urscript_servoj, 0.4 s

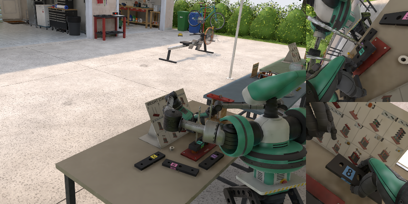R joints 97 20 -95 78 83 -43 28, 598 84 49, -12 19 -97, 79 61 2, 41, tips 14 18 124, 21 75 125, 4 71 125, -12 75 122, -27 76 109. L joints 103 48 -91 76 131 -95 -124, 524 200 115, 17 -26 -95, 85 53 0, 52, tips 15 -1 125, 15 -92 125, 6 -44 74, -10 -40 63, -22 -40 58. Torso joints 185. Base. Camera -878 991 907, 86 -34 -37, -35 -94 5
servoj([1.7003, 0.3421, -1.6576, 1.3583, 1.4460, -0.7491, 0.4820]) # right
rq_move(147) # right
set_thumb([0.014, 0.018, 0.124]) # right
set_index([0.021, 0.075, 0.125]) # right
set_middle([0.004, 0.071, 0.125]) # right
set_ring([-0.012, 0.075, 0.122]) # right
set_little([-0.027, 0.076, 0.109]) # right
servoj([1.7956, 0.8465, -1.5817, 1.3314, 2.2849, -1.6655, -2.1610]) # left
rq_move(116) # left
set_thumb([0.015, -0.001, 0.125]) # left
set_index([0.015, -0.092, 0.125]) # left
set_middle([0.006, -0.044, 0.074]) # left
set_ring([-0.010, -0.040, 0.063]) # left
set_little([-0.022, -0.040, 0.058]) # left
set_torso([0.185])
set_base([0.000, 0.000, 0.0000])

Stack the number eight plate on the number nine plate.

servoj([1.7040, 0.3466, -1.6573, 1.3671, 1.4427, -0.7517, 0.4877]) # right
rq_move(187) # right
set_thumb([0.014, 0.043, 0.118]) # right
set_index([0.020, 0.060, 0.122]) # right
set_middle([0.004, 0.067, 0.124]) # right
set_ring([-0.012, 0.071, 0.121]) # right
set_little([-0.027, 0.074, 0.109]) # right
servoj([1.7954, 0.8533, -1.5805, 1.3433, 2.2846, -1.6640, -2.1566]) # left
rq_move(118) # left
set_thumb([0.015, 0.000, 0.125]) # left
set_ring([-0.010, -0.040, 0.066]) # left
set_little([-0.021, -0.039, 0.060]) # left
set_base([0.000, 0.000, 0.0002])
